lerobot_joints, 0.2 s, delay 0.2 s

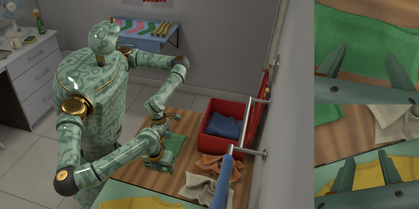R joints 85 65 -60 115 -124 103 -72, 510 -275 146, 21 25 -95, 98 -7 20, 39. L joints 107 4 -100 107 -135 99 73, 436 -49 64, 24 -1 -97, -3 -100 0, 66. Torso joints 212. Base. Camera 752 -948 1026, -29 74 -61, 94 34 -4
{"right_j1.pos": 85.1, "right_j2.pos": 65.1, "right_j3.pos": -60.3, "right_j4.pos": 115.4, "right_j5.pos": -123.6, "right_j6.pos": 103.2, "right_j7.pos": -71.8, "right_grip.pos": 35, "left_j1.pos": 106.5, "left_j2.pos": 4.3, "left_j3.pos": -99.9, "left_j4.pos": 107.1, "left_j5.pos": -134.6, "left_j6.pos": 99.4, "left_j7.pos": 72.7, "left_grip.pos": 60, "t1.pos": 211.9, "forward.pos": 0.0, "left.pos": 0.0, "turn_left.pos": 0.0}

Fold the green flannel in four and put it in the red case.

{"right_j1.pos": 85.1, "right_j2.pos": 65.1, "right_j3.pos": -60.3, "right_j4.pos": 115.4, "right_j5.pos": -123.6, "right_j6.pos": 103.2, "right_j7.pos": -71.8, "right_grip.pos": 35, "left_j1.pos": 102.2, "left_j2.pos": 3.1, "left_j3.pos": -103.2, "left_j4.pos": 105.1, "left_j5.pos": -138.2, "left_j6.pos": 96.2, "left_j7.pos": 74.2, "left_grip.pos": 60, "t1.pos": 211.9, "forward.pos": 0.1, "left.pos": 0.0, "turn_left.pos": 0.0}
